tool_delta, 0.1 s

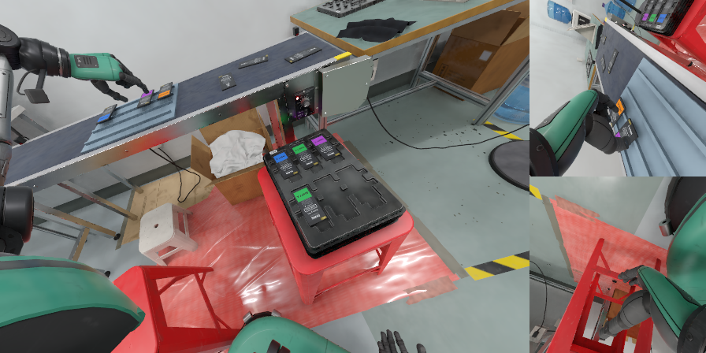R 194 651 -67, 4 -10 99, -11 99 10, 96, tips 15 -12 123, 21 106 124, 4 106 125, -13 107 122, -28 104 102. L -445 173 512, -15 86 49, -96 -1 -28, 34, tips 15 -13 124, 15 -81 125, 6 -44 74, -10 -40 66, -21 -39 60. Base. Head 28 26. Camera 981, -19 78 60, 97 24 0

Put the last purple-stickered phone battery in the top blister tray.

R500500500t500500500i500500500r500500500 L479510521499497500501t500500500i500499500m500500500r500500500l500500500 B500500500
